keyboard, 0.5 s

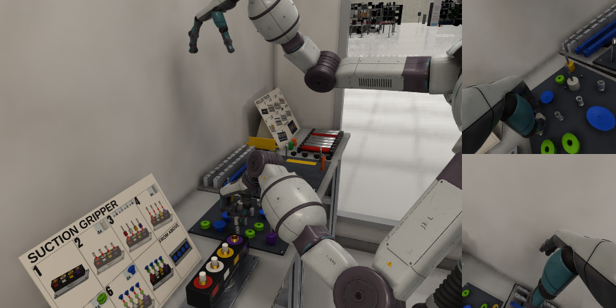R -70 88 1226, 0 100 0, -91 0 42, 119, tips 21 -14 152, 30 130 154, 6 130 155. L -6 620 1012, 0 100 0, 87 0 -50, 1, tips 22 -43 153, 24 -74 154, 8 -54 90. Base. Camera 670, -1 36 93, 100 4 0

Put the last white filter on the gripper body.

L> a3 r62 s71 q2 x1 middle 0 0 -6
